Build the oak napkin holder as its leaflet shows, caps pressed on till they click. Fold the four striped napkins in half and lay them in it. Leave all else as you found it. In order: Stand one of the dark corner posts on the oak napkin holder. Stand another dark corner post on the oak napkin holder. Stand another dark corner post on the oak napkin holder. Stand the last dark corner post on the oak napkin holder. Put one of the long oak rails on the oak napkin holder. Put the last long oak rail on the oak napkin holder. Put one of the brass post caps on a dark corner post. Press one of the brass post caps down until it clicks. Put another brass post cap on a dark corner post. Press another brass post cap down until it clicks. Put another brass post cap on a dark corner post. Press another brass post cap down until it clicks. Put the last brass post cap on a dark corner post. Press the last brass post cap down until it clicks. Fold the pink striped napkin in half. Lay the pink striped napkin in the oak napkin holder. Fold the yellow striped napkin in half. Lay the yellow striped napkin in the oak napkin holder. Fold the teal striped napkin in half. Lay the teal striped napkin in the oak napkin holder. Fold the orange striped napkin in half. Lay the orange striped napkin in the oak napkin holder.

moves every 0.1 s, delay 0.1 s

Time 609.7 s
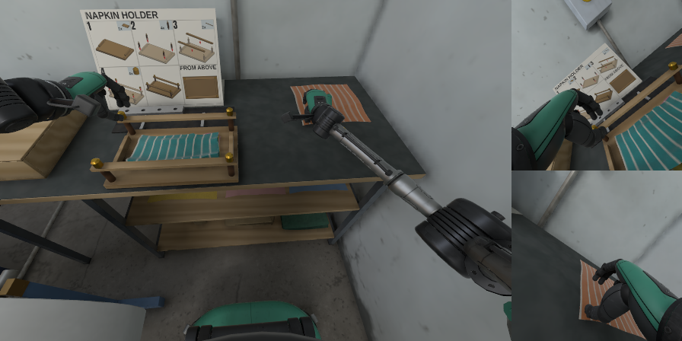C553 R546611399504584555506445583049t515515624i524579626m506579625r490540566l479539560e583580277 L418576354503591541493541409020t515471624i524435625m506436625r490460566l478460559e373533239 E496544

R499502499t502491500
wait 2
R499503498
R498503497
R497503496
R496503495499499500500
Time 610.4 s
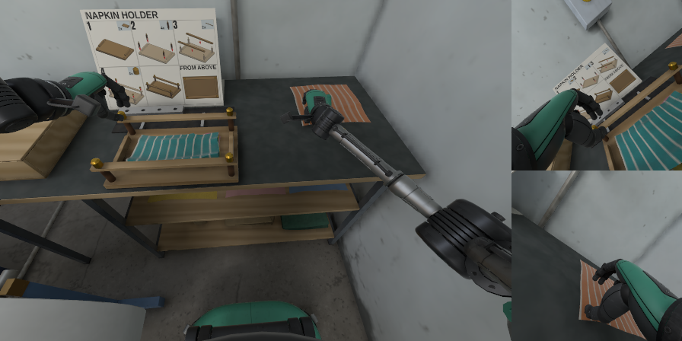C553 R546611399504584555506445584049t515515624i524579626m506579625r490540566l479539560e584580277 L418576354503591541493541409020t515471624i524435625m506436625r490460566l478460559e373533239 E496544

R495503493
R494503492499499501500t503491500
R494503492
R494503492499499500500
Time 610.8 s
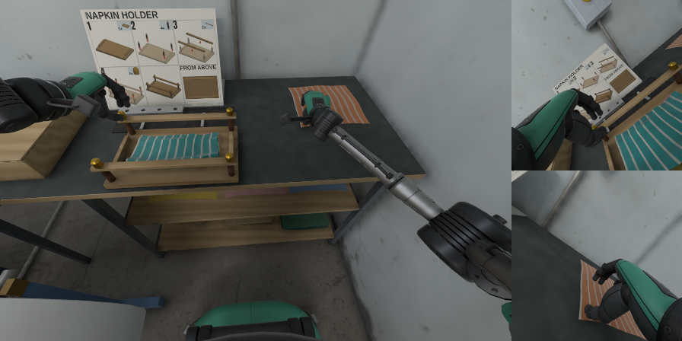C553 R544611397504584554505446584049t515515624i524579626m506579625r490540566l479539560e584581276 L418576354503591541493541409020t515471624i524435625m506436625r490460566l478460559e373533239 E496544

R494503492499498500500
R493503492
R494503492t502491500
R493503492499499500500
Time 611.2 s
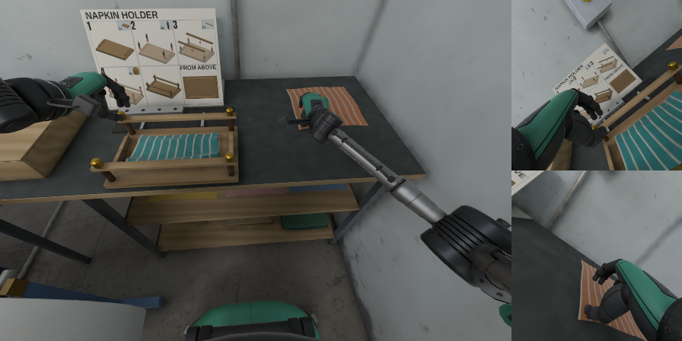C553 R542611394502584554504446584050t515514624i524579626m506579625r490540566l479539560e585581275 L418576354503591541493541409020t515471624i524435625m506436625r490460566l478460559e373533239 E496544

R494503492499498500500
R494503492
R494503492
R493503492499499500500
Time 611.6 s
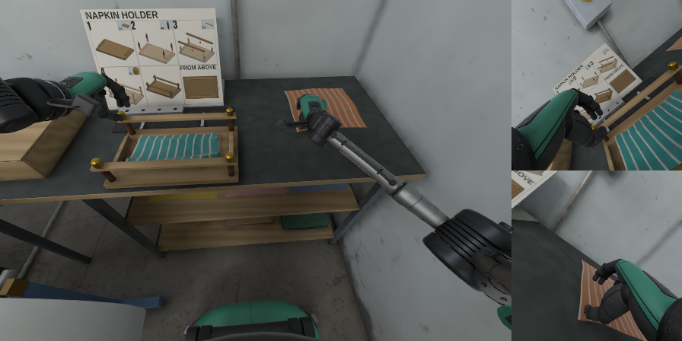C553 R539611391501585553502447585050t515514624i524579626m506579625r490540566l479539560e586582273 L418576354503591541493541409020t515471624i524435625m506436625r490460566l478460559e373533239 E496544

R493503492499498500500
R494504492
R494504492t502492501
R493503492499499500500
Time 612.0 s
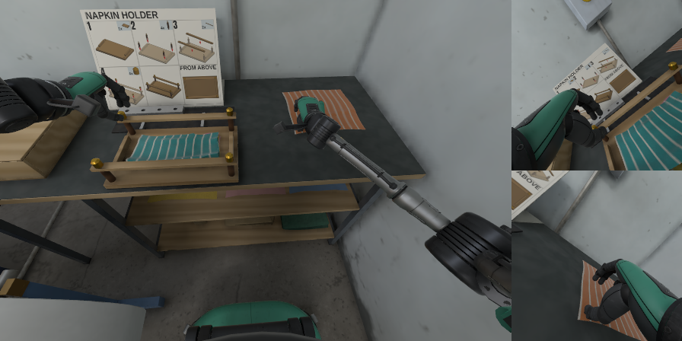C553 R537611388501585553500447585050t515514624i524579626m506579625r490540566l479539560e587583272 L418576354503591541493541409020t515471624i524435625m506436625r490460566l478460559e373533239 E496544

R493503492499498500500
R493504491
R493504491499499501500t503491500
R494504492499499501500
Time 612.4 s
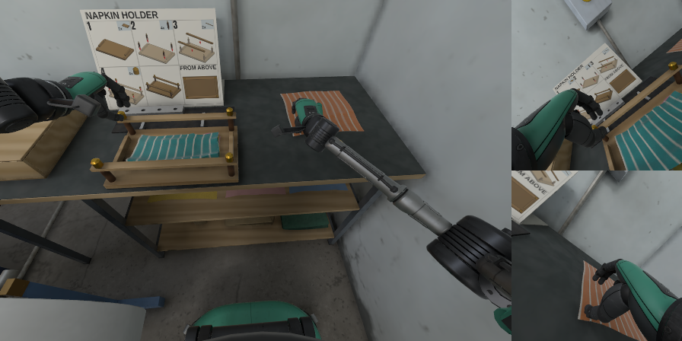C553 R535611386500585552499448585049t515515625i524579626m506579625r490540566l479539560e587583271 L418576354503591541493541409020t515471624i524435625m506436625r490460566l478460559e373533239 E496544

R494503493
R495503494499499500500
R496504495t503490500e503498499
R497504496
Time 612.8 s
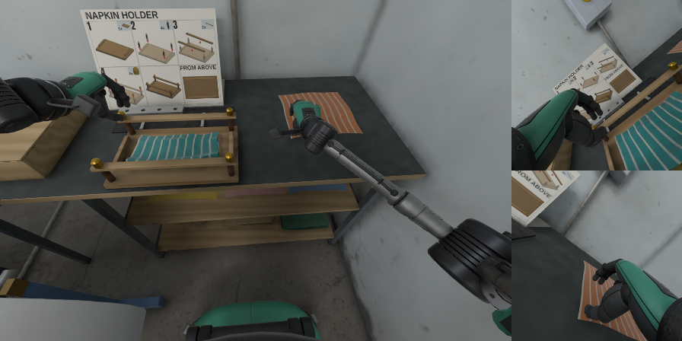C553 R533611383499586552498448585050t515515625i524579626m506579625r490540566l479539560e588584270 L418576354503591541493541409020t515471624i524435625m506436625r490460566l478460559e373533239 E496544

hold
hold
R498503498t504489500
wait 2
R498503497500499500500
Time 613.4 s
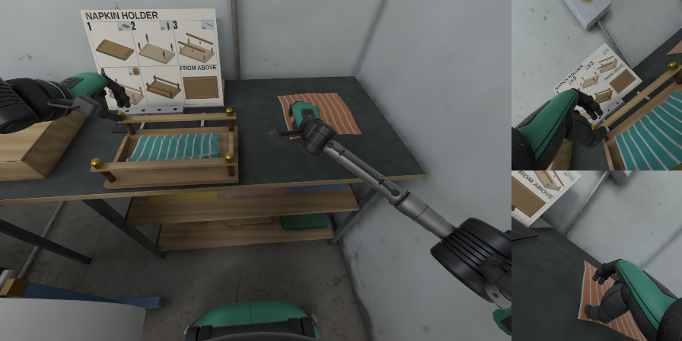C553 R533611382499586552498448586049t515515624i524579626m506579625r490540566l479539560e588583270 L418577354503591541493541409020t515471624i524435625m506436625r490460566l478460559e373533239 E496544

R497504496
R495504494
R494504492499499500500
R493504490
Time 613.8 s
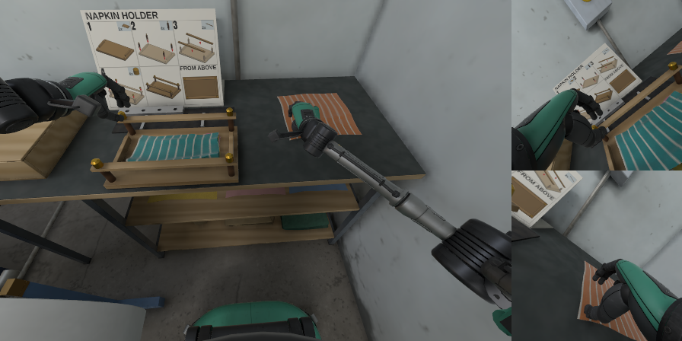C553 R532611381499585552497448585050t515514624i524579626m506579625r490540566l479539560e589583270 L418577354503591541493541409020t515471624i524435625m506436625r490460566l478460559e373533239 E496544

R493504489499499500500
R492504489
R491504489499499500500t502489500
R491504488499498501500
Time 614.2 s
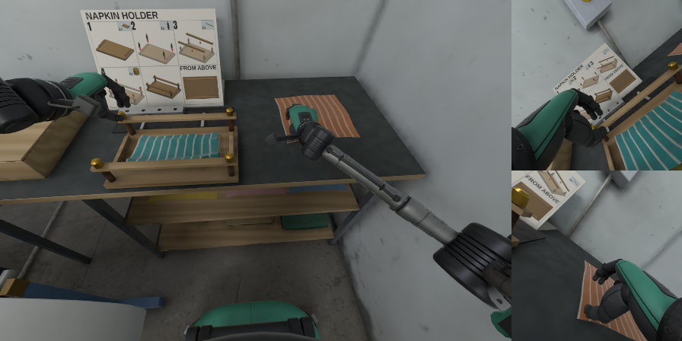C553 R530611378498586551496449586050t516515624i524579626m506579625r490540566l479539560e589584269 L418577354503591541493541409020t515471624i524435625m506436625r490460566l478460559e373533239 E496544

R492504488
R492504488
R492504488499499500500
R491504488499498500500
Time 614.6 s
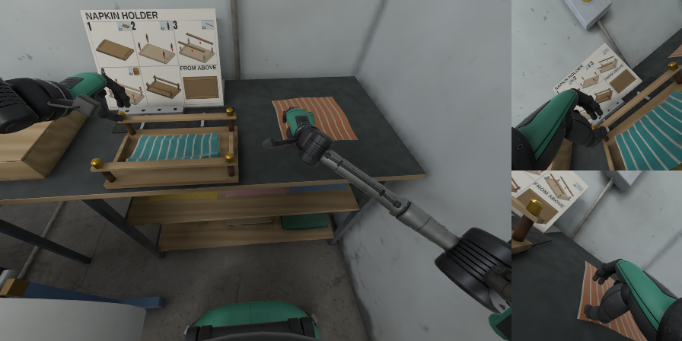C553 R527611374497586551495449586050t515514624i524579626m506579625r490540566l479539560e590585267 L418577354503591541493541409020t515471624i524435625m506436625r490460566l478460559e373533239 E496544

R491504488
R491504488
R492504488499499500500
R492504488499498500500
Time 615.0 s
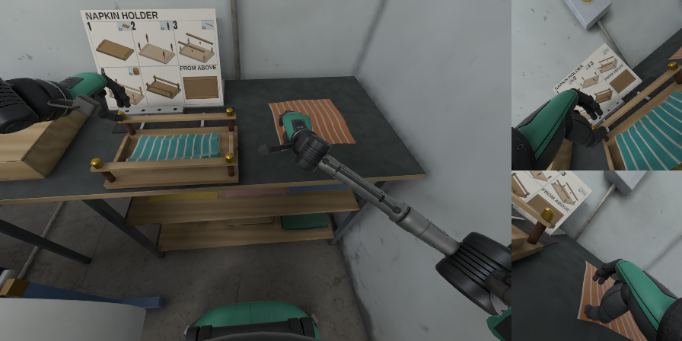C553 R524611370496586551493449586050t515515624i524579626m506579625r490540566l479539560e590586265 L418577354503591541493541409020t515471624i524435625m506436625r490460566l478460559e373533239 E496544

R492504488
R492504489
R491504488499499500500
R492504488499498500500
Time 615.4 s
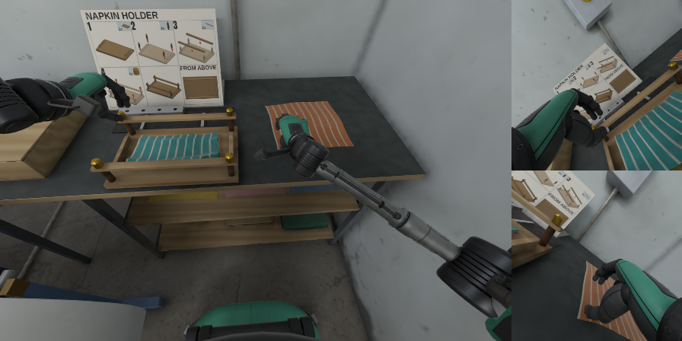C553 R521611366495586550492450586050t515514624i524579626m506579625r490540566l479539560e590587264 L418577354503591541493541409020t515471624i524435625m506436625r490460566l478460559e373533239 E496544

R492503488
R492504489e501501498
R491504488500499500500
R492504488
